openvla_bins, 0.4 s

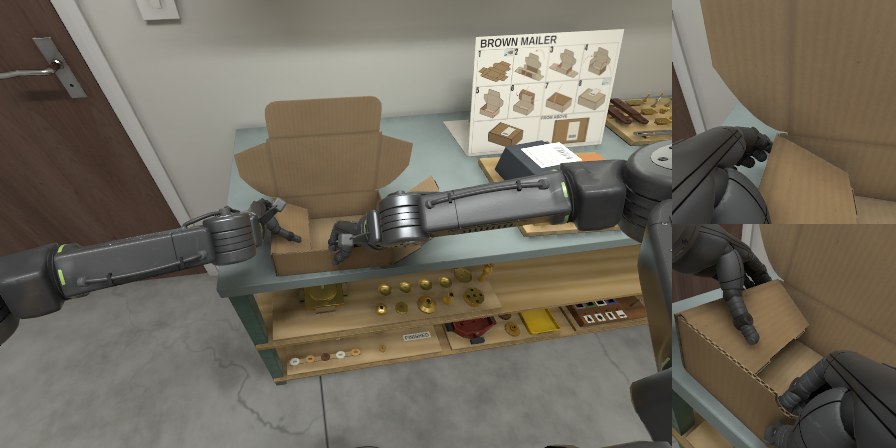R -2 69 608, -32 77 55, -34 -64 69, 0, tips 13 34 104, 18 45 105, 4 43 104, -11 40 101, -23 42 92. L -112 -1 653, 53 25 81, 58 59 -57, 81, tips 17 21 97, 18 -100 97, 3 -101 97, -11 -103 94, -23 -95 80. Base. Head -8 49. Camera 544, 0 -66 -75

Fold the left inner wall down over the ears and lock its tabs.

128 128 128 128 128 128 0 128 128 128 128 128 128 128 128 128 128 128 128 128 128 128 126 133 123 103 99 154 255 128 122 130 128 131 130 128 131 129 128 129 129 128 131 130 128 128 128 128 128
